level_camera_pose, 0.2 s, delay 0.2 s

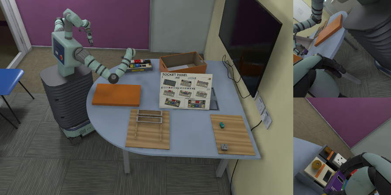R -142 1297 1870, -3 100 -1, -4 1 100, 38, tips 13 14 104, 20 64 105, 6 64 106. L -573 1289 2207, 0 100 0, -49 0 87, 54, tips 13 -6 104, 20 -72 106, 5 -73 105. Base. Camera 1419, 1 68 73, 100 -2 0
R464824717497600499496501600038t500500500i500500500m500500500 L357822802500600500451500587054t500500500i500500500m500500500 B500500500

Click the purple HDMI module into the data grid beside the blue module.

R483827729495600499488500599023t503538486i498481495m499481494 L357822802500600500451500587053t500501500
